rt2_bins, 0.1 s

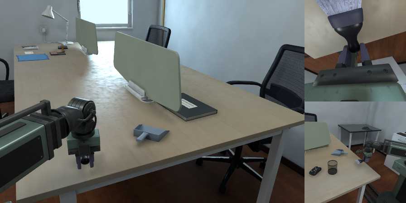R 324 -326 806, 0 0 -100, -18 -98 0, 27. Base. Camera -364 -197 1295, 82 -43 -37, -45 -89 4

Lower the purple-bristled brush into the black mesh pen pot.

0 128 128 135 128 128 128 196 128 128 128
